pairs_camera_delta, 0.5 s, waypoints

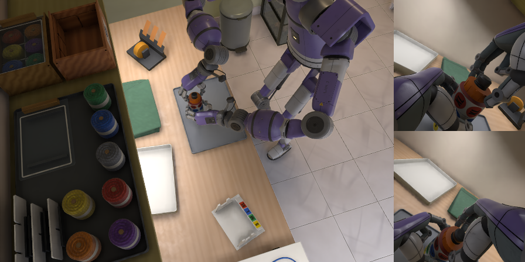R -13 -144 1316, 7 46 89, -96 26 -6, 46, tips 12 14 124, 24 75 125, 6 74 125, -10 43 56. L -5 -108 1370, -37 -52 77, 90 -42 14, 53, tips 16 -11 124, 24 -79 125, 6 -79 125, -10 -43 55. Base. Camera 1265, -7 -46 -89

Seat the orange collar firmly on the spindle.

R: position x=-33 y=-65 z=-4 rotation rx=-0.9 ry=-5.7 rz=-10.9 grip=+14 thumb thumb_x=+2 thumb_y=-4 thumb_z=+0 index index_x=+0 index_y=+9 index_z=+0 middle middle_x=+0 middle_y=+9 middle_z=+0 ring ring_x=+0 ring_y=-2 ring_z=+9 | L: position x=-2 y=-13 z=-30 rotation rx=-2.1 ry=+0.8 rz=-0.6 grip=-14 thumb thumb_x=+3 thumb_y=-32 thumb_z=-6 index index_x=-1 index_y=+14 index_z=-2 middle middle_x=+0 middle_y=+14 middle_z=-4 ring ring_x=+0 ring_y=+0 ring_z=+0
